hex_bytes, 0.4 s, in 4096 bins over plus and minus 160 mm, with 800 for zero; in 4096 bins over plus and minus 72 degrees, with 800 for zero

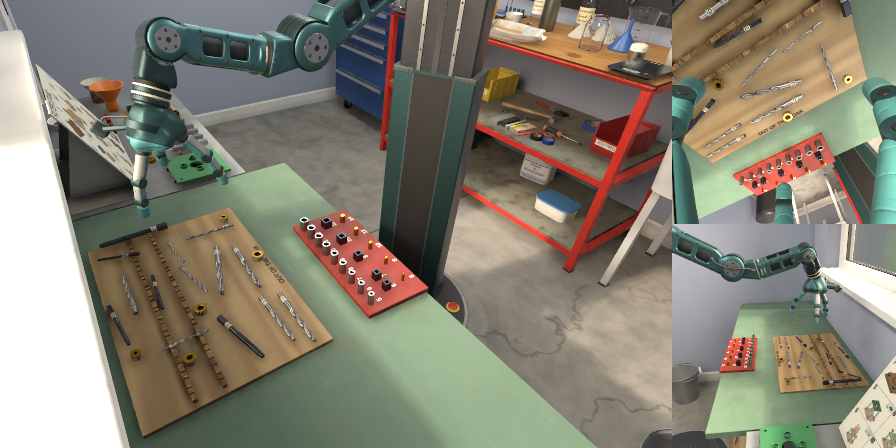R -287 423 692, 7 99 14, 45 -15 88, 148, tips 0 -84 153, 73 42 153, -73 42 153. Base. Camera 657, 1 60 80, 100 -1 0

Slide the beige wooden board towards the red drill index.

7FD7B99E0800800800000800800800800800800800800800800800800
